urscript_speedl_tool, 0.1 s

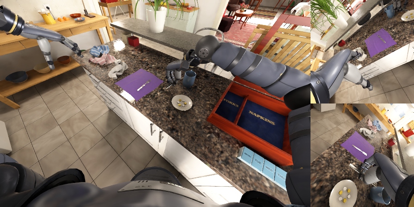R 85 353 414, 1 100 -1, -76 1 65, 5, tips 15 34 124, 21 55 126, 4 54 125, -13 51 122, -28 52 109. L -373 229 414, 0 100 0, -60 0 -80, 96, tips 15 12 123, 21 -106 124, 4 -106 125, -13 -107 122, -28 -104 102. Base. Head 6 52. Camera 483, 0 78 62, 100 0 0

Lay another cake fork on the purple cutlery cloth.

speedl(in_tool([0.026, 0.214, 0.008, 0.06, -0.06, -0.13]), a=5) # right
rq_move(255) # right
set_thumb([0.000, 0.000, 0.000]) # right
set_index([0.000, 0.000, 0.000]) # right
set_middle([0.000, 0.000, 0.000]) # right
set_ring([0.000, 0.000, 0.000]) # right
set_little([0.000, 0.000, 0.000]) # right
speedl(in_tool([0.000, 0.000, 0.000, 0.00, 0.00, 0.00]), a=5) # left
rq_move(0) # left
set_thumb([0.000, 0.000, 0.000]) # left
set_index([0.000, 0.000, 0.000]) # left
set_middle([0.000, 0.000, 0.000]) # left
set_ring([0.000, 0.000, 0.000]) # left
set_little([0.000, 0.000, 0.000]) # left
set_base([0.000, 0.000, 0.00])
set_head([0.00, 0.00])
